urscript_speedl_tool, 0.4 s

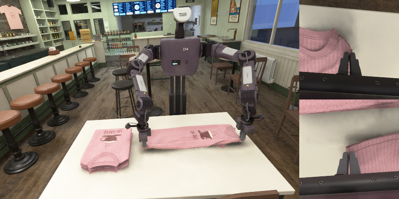R -76 682 828, 0 100 9, -1 -9 100, 4. L 518 682 841, 0 100 9, 1 9 -100, 3. Base. Camera 752, -3 42 91, 100 7 0

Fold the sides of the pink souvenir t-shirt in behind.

speedl(in_tool([0.001, -0.005, 0.000, 0.03, 0.01, 0.02]), a=5) # right
rq_move(252) # right
speedl(in_tool([0.005, 0.011, -0.001, -0.03, -0.01, 0.00]), a=5) # left
rq_move(252) # left
set_base([0.000, 0.000, 0.000])
